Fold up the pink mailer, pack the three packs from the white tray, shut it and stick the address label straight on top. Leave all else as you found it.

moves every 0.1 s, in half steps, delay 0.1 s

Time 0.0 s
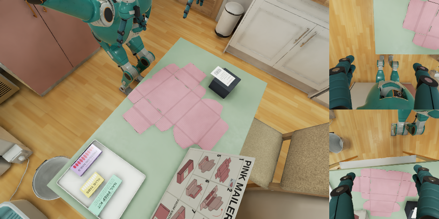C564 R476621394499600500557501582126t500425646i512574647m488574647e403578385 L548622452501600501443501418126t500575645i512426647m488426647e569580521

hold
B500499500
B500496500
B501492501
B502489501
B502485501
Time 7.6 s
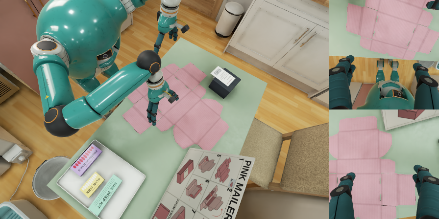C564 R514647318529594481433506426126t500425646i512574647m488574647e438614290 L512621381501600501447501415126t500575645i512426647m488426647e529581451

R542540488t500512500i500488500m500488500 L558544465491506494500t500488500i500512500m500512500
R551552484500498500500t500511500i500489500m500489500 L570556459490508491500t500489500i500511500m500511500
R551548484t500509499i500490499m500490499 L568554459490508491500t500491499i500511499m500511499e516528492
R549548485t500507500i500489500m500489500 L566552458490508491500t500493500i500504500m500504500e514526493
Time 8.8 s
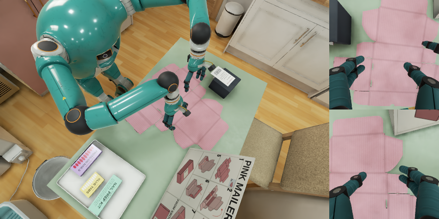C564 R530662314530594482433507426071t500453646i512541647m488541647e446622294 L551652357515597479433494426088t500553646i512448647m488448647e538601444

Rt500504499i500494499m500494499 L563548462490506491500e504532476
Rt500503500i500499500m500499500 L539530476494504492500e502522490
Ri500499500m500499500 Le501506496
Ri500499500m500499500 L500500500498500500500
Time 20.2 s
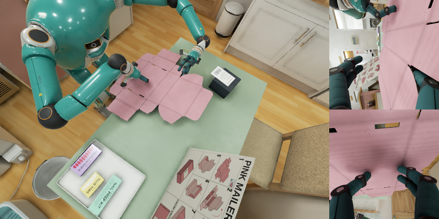C564 R485675378532587539416507554058t500462646i512538647m488538647e415639303 L537662377449524417519597516096t500557646i512444647m488444647e527630484

R505524497513500524500t500494501i500503501 L485492513478500470500
R502524499508500518500 L482484514478500470500
Rt500493501 L477478517478502472500t500497500
R498524501502500507500 L475476519478502472500
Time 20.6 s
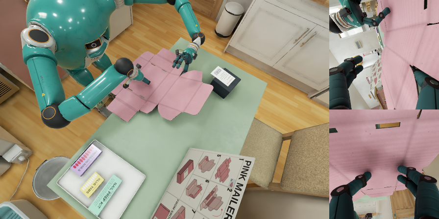C564 R486675378522587545416494554058t500463645i512538647m488538647e417640304 L532659380454519413543590498098t500559645i512444647m488444647e525631495

Rt500492501 L476480521478502472500t500496501
L476486521478502472500t500496501
Rt500492501 L476490521478504472500t500495501
L476492521478504472500e491504529
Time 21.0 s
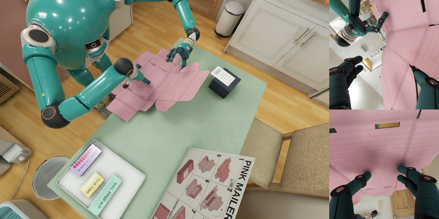C564 R485675378523586545416494554059t500462645i512538647m488538647e417640304 L527656384456515412559579484097t500558645i512444647m488444647e523632501

R500524500t500492501 L476494521478504474500e489506530
Rt500491501i500503500 L476498521478504474500e489512526
L476502523478506472500t500495500e490512522
Ri500503500 L476504521478508472500
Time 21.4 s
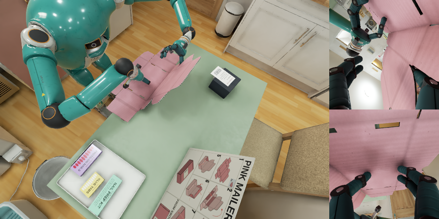C564 R485675378522586545416493554059t500462645i512538646m488538647e417640304 L521655389455508411574559467096t500557645i512444647m488444647e521635508

L478504521478510474500
L483508520477512476500
L487512519479516478500t500497501
Rt500490501 L491514520479518478500
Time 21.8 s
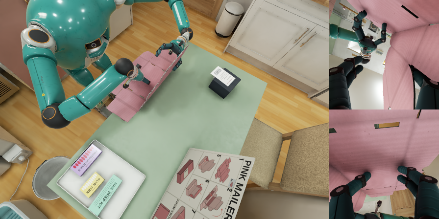C564 R485675378522586545416493554059t500462645i512538646m488538647e417640304 L517655393449502414579540454095t500556645i512444647m488444647e520638510

L491514520479520478500
L489514518479520478500
L490514516480518479500
Ri500504501 L495510511489510487500
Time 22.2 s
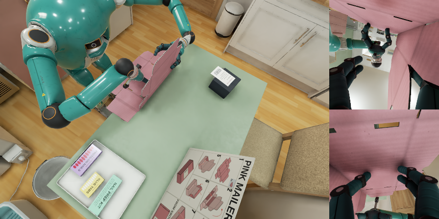C564 R485675378522586545416493554059t500462645i512538646m488538647e417640304 L514658397435498424575515436096t500557646i512444647m488444647e520644508

hold
Ri500504502
Lt500495500
hold
hold
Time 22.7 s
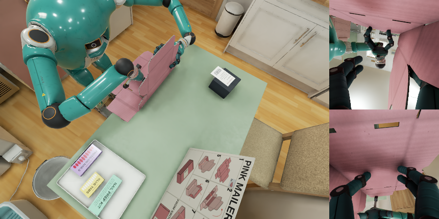C564 R485675378522586546416493554059t500461645i512538647m488538647e417640304 L514658398434498425575512435095t500557646i512444647m488444647e520644508

hold
L510494486517486516500
L519486472533474533500t500497500
Ri500505501 L523482466538468540500
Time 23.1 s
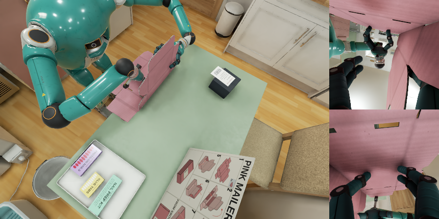C564 R485675378521586546416492554059t500461645i512538647m488538647e417640304 L515658397437499422576518438094t500555646i512444647m488444647e520643508

L525484465539470542500
L533488465541478545500t500499500
Rt500491501 L542496463540484547500e516462469
L546504462540488547500
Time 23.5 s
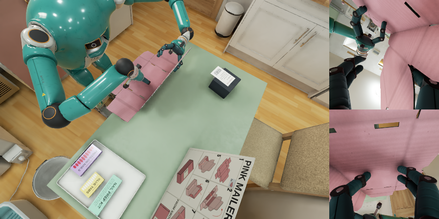C564 R485675378521586546416492554059t500461645i512537647m488538647e417640304 L520655389453507412575556465093t500555645i512444647m488444647e520636509

R500520500t500487501i500509501m500504500 L546510464542492547500t500501500
R498500500i500510501 L546520464542494549500
R497476495499500504500t500486500i500511500 L543528467536496546500
R490464473497500503500i500502500 L528520480522498528500t500501500
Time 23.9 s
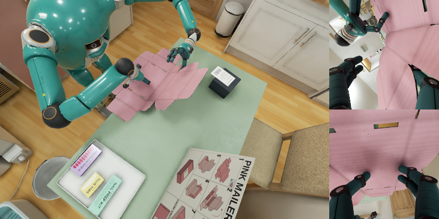C564 R485675378521587545416492554068t500457646i512543648m488540647e418640304 L530657382455517413550586491094t500555645i512444647m488444647e524630498

R478466447491500504500t500503500i500496499 L510506494t500502500
R468478426486498507500t500508500e459462482 L500500500502498500500
R465486413486498509500t500506500i500498499m500497500 Lt500501500
R464492409486498509500t500505500i500495500
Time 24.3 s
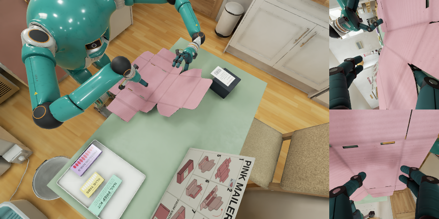C564 R481669367518590540416493554073t500452646i512543647m488541647e412634301 L533659379453520414539592501095t500556646i512444647m488444647e526630493

R464498411484498506500t500504500
R465504413484500506500t500504500
R465510413484500508500t500504500
R465512413484498508500t500505500i500496500m500496500
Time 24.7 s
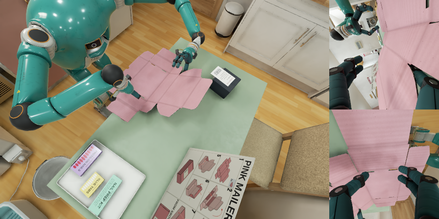C564 R472668345512595528416494554064t500458646i512539647m488539647e398628297 L533660379454521414539592501095t500557646i512444647m488444647e526630493

R468516420486498507500t500502500i500499500m500499500
R478528447491500504500
R490542475495500503500m500501500
R498544491
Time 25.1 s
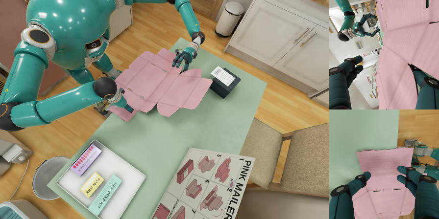C564 R467672332508598521416495554059t500461646i512537647m488537647e392627296 L533660379454521414539592501095t500557646i512444647m488444647e526630493

R500536498
R498530501
R498530500
hold
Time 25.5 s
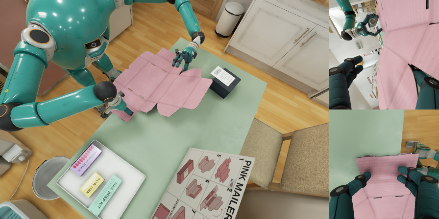C564 R466676330509598519416497554059t500462645i512538646m488537647e391628296 L533659380454520414539592501095t500557646i512444647m488444647e526630493

Rt500498501
Ri500499502
hold
Rt500497501 L503502497
hold
Ri500499502
hold
Rt500496502i500499503 L503502497
hold
L496496501496500493500
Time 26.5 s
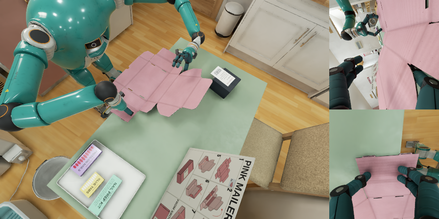C564 R466676330508598519416497554059t500462645i512538646m488537647e392628296 L534660379454520414539592501095t500557646i512444647m488444647e526630493

L483486510486500482500
Rt500496501 L477482517479502474500
L475486519478504472500
L475490519476504472500
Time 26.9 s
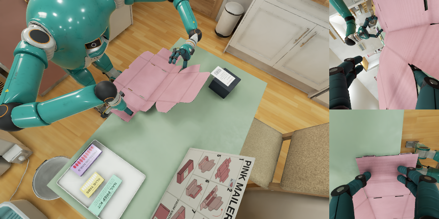C564 R466676330508598519416496554059t500462646i512538647m488537647e392628296 L530657382455517412552585490095t500557646i512444647m488444647e524630498

Rt500495501 L477492519476504472500
L475494519478504472500
L475498519478504474500
Rt500495500i500500501 L477502519476506473500
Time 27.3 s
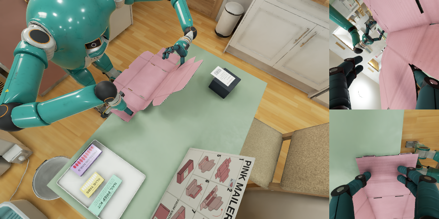C564 R466676330508598519416496554059t500462646i512538647m488537647e392628296 L524654387456511411568568474096t500557645i512444647m488444647e522633505

L479504520476508473500t500499500
L479506518477510476500
Ri500501502 L483508519477514476500
Rt500495501 L485510519477516476500
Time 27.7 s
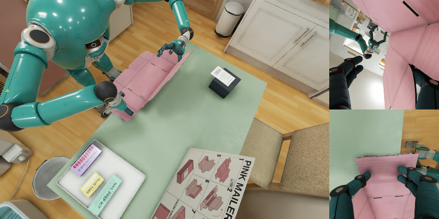C564 R466676331508598519416496553059t500461645i512538646m488537647e392628296 L518655392450503414578545456096t500558645i512444647m488444647e520638510

L486512517477516478500t500498500e498518500
L488514518479516478500
L490514516481518477500
L492516515481520475500t500496501
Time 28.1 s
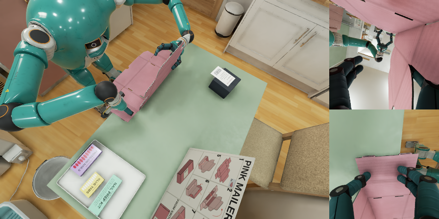C564 R466676331508598519415496553059t500461645i512538646m488537647e392628296 L515657396441499419578525443097t500558645i512444647m488444647e520641509

L490516514481520477500
Ri500502502 L492516515483522477500t500495501
L497516514485524476500
L502516511487524476500
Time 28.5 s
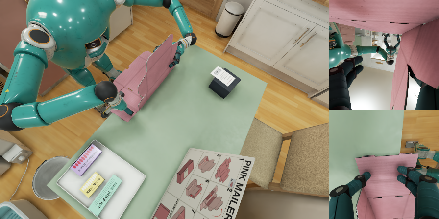C564 R466676331508598519415496553059t500461645i512537646m488537647e392628296 L513660400429500430570503429097t500558646i512444647m488444647e520645506

L506518510487526478500t500495500
Rt500495502 L506518508487528478500
Ri500503502 L506520508487530478500
L504518507489530479500
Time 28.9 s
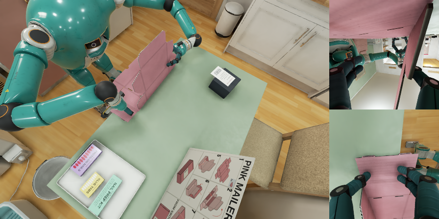C564 R466676331508598519415496553059t500461646i512537646m488537647e392628296 L513662403418509444555485418096t500557645i512444647m488444647e522646500

Rt500494501 L502512507491528477500
R498532500501502502500 L503510505494526474500t500496501
L505510503496526472500
Ri500503502 L505510503496526472500
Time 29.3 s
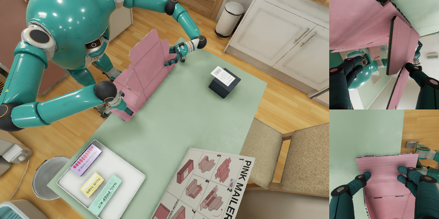C564 R466676331508598519415497553059t500461646i512538646m488537647e392628296 L514665405411522460533471410095t500556645i512444647m488444647e524646491

L505510503496526472500
Rt500493500 L505510503498524473500
L505508503500524473500
L503508503501522471500e508470475
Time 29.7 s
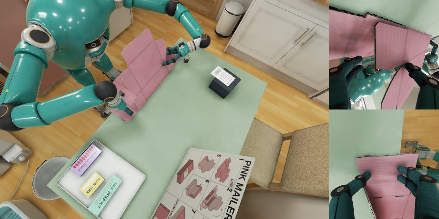C564 R466676331508598519415497553059t500461646i512537646m488537647e392628296 L515667407411540476509464407095t500556646i512444647m488444647e526642484

Ri500504502 L504506501503522470500
L504504501505522470500
L504504499505522470500
Ri500505502 L504504499504520468500t500497500
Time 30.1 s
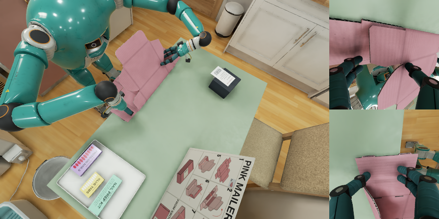C564 R466676331508598519415496553059t500461645i512537646m488537647e392629296 L516669408421561493483467407095t500556646i512444647m488444647e527635478

L504504499504520468500
L502504499506520468500
Rt500494501 L500504500508520469500t500496500
L498506500510516467500
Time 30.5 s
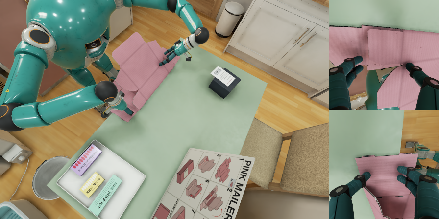C564 R466676331508598519415496553059t500461645i512537646m488537647e392629296 L517669409435576504465475410097t500558645i512444647m488444647e527631476

Ri500505502 L494510499510514465500
L492514500510514465500t500493501
Ri500506502 L489518502513514464500e498470491
L487524501515514464500t500492502e497462487
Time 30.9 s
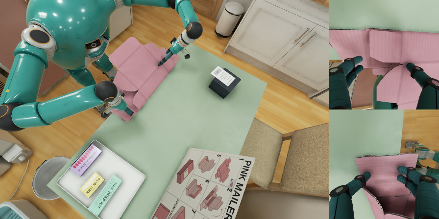C564 R466676331508598519415496553059t500461645i512537646m488537647e392629296 L517667409456589511452488413098t500559644i512444647m488444647e527625474

Re494504499 L485530503517514463500
L486534505518512469500t500492503
Lt500492503
Ri500507502 Lt500492503
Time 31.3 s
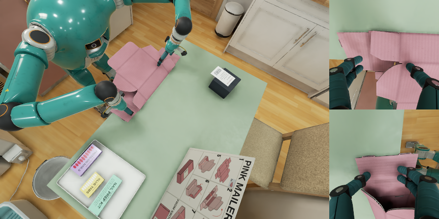C564 R466676331508598519415496553059t500461645i512537646m488537647e392628296 L516666408477596514446500416097t500558644i512444647m488444647e527618474

Lt500491503
L493538504518506494500t500491503
Lt500491503
Lt500491503
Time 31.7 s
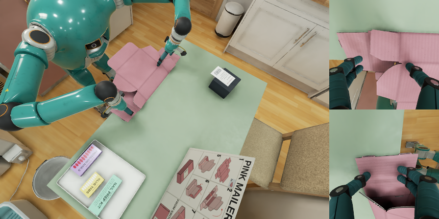C564 R466676331508598519415496553060t500461645i512537646m488537647e392628296 L516667408477596515446500416096t500557645i512444647m488444647e527618474

hold
Rt500495501i500508502
Rt500495502
hold
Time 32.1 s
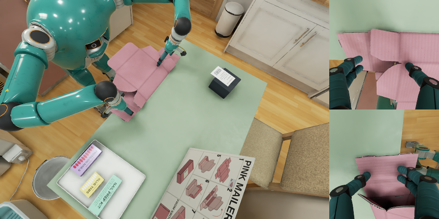C564 R466676331508598519415496553059t500461645i512537646m488537647e392628296 L516667408477596515446500416096t500557646i512444647m488444647e527618473

hold
hold
L497532505515502497500
Rt500494500 L499518506512500511500
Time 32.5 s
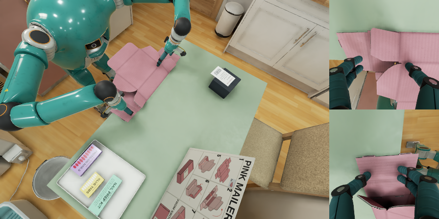C564 R466676330509598519415497553059t500462646i512538646m488537647e391628296 L516667408476596515446500416095t500557646i512444647m488444647e527618473

L498502508509496523500
Ri500508502 L487490513507496522500
L475484519504498515500
Ri500507503 L466494521t500496500
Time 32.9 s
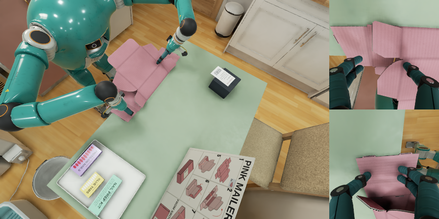C564 R466676330508598519415497553059t500462645i512539646m488537647e392628296 L513665411461591515449493414089t500551648i512444647m488444647e527619476

L467508519503500503500t500499499
L476522513t500501499
L488530505t500502499
L496526501t500503499
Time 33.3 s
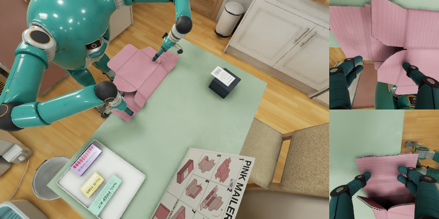C564 R466676330507598519415496553059t500461645i512538647m488537647e392628296 L509666414460591515450492414090t500551646i512444647m488444647e527620479

Lt500503499
Ri500508502 Lt500504499
hold
Lt500504500
Lt500504500
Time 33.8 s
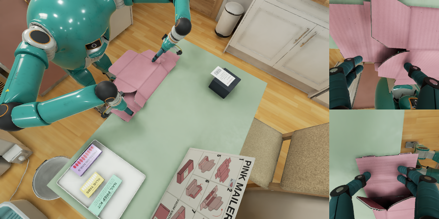C564 R466676330507598519415496553059t500461645i512538647m488537647e392628296 L508668415460590516449493414093t500554645i512444647m488444647e527621479

L501502494t500504500
L511474488t500504500
L523450481501498502500
L524464479497486520500
